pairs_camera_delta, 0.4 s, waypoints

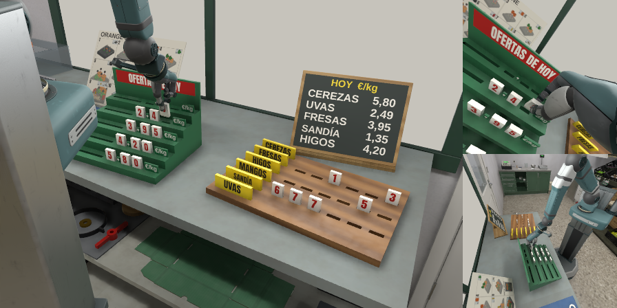R -196 -144 1061, -10 80 59, 45 -49 74, 0, tips 15 37 124, 16 57 126, 6 44 67. Base. Camera 567, 2 -87 -49

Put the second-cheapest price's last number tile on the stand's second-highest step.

position x=+0 y=+14 z=+15 rotation rx=-1.5 ry=+0.3 rz=+2.5 thumb thumb_x=+1 thumb_y=+5 thumb_z=-1 index index_x=+1 index_y=-7 index_z=-2 middle middle_x=+0 middle_y=+0 middle_z=+0 | base forward=+0 left=+0 turn_left=+0.0
